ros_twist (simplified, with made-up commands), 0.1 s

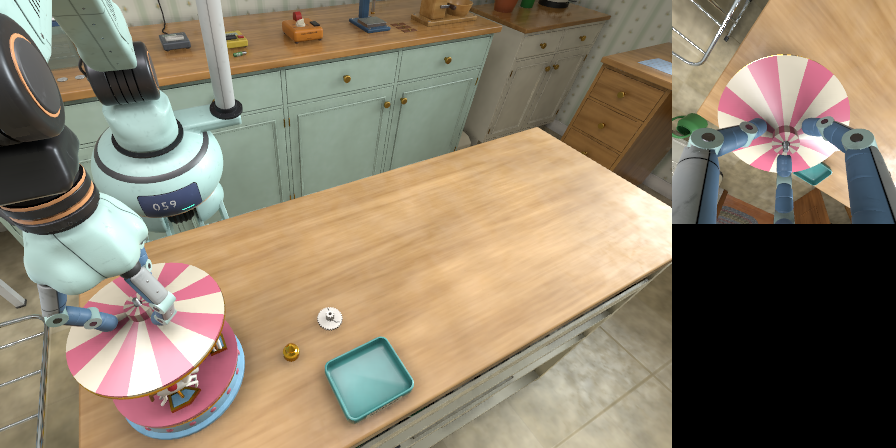R 559 -37 197, -1 3 -100, -20 98 3, 44, tips 0 -30 147, 26 15 147, -26 15 147. Base. Camera 842 59 548, -62 33 -71, 45 89 3

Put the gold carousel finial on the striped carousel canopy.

twist: {linear: {x: 0.013, y: 0.050, z: 0.104}, angular: {x: 0.00, y: 0.00, z: -0.09}}
gripper: {position: 0.042}
thumb: {thumb_x: 0.000, thumb_y: 0.000, thumb_z: 0.000}
index: {index_x: 0.000, index_y: 0.000, index_z: 0.000}
middle: {middle_x: 0.000, middle_y: 0.000, middle_z: 0.000}
cmd_vel: {linear: {x: 0.000, y: 0.000}, angular: {z: 0.00}}
